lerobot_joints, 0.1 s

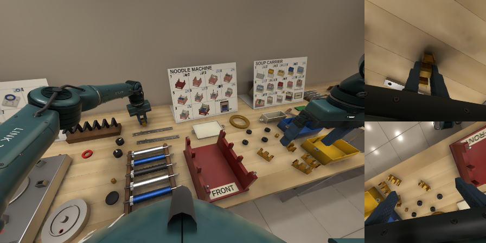R joints 94 82 -73 124 -77 107 -137, 330 -349 222, -1 0 -100, -1 100 0, 110. L joints 89 16 -119 39 -67 72 -133, 630 224 24, 0 0 -100, 47 -88 0, 19. Torso joints 436. Base. Head 0 42. Camera 113 0 491, 74 0 -67, 0 -100 0
{"right_j1.pos": 93.8, "right_j2.pos": 82.0, "right_j3.pos": -73.3, "right_j4.pos": 124.0, "right_j5.pos": -77.4, "right_j6.pos": 106.9, "right_j7.pos": -136.5, "right_grip.pos": 100, "left_j1.pos": 89.4, "left_j2.pos": 16.4, "left_j3.pos": -118.7, "left_j4.pos": 38.8, "left_j5.pos": -67.0, "left_j6.pos": 72.0, "left_j7.pos": -132.8, "left_grip.pos": 17, "t1.pos": 436.3, "forward.pos": 0.0, "left.pos": 0.0, "turn_left.pos": 0.0, "pan.pos": 0.0, "tilt.pos": 42.0}

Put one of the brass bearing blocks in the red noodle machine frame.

{"right_j1.pos": 93.8, "right_j2.pos": 82.1, "right_j3.pos": -73.3, "right_j4.pos": 124.0, "right_j5.pos": -77.3, "right_j6.pos": 106.8, "right_j7.pos": -136.5, "right_grip.pos": 100, "left_j1.pos": 93.3, "left_j2.pos": 17.9, "left_j3.pos": -118.2, "left_j4.pos": 42.1, "left_j5.pos": -67.0, "left_j6.pos": 74.7, "left_j7.pos": -131.4, "left_grip.pos": 0, "t1.pos": 436.5, "forward.pos": 0.0, "left.pos": 0.0, "turn_left.pos": 0.0, "pan.pos": -0.1, "tilt.pos": 42.0}
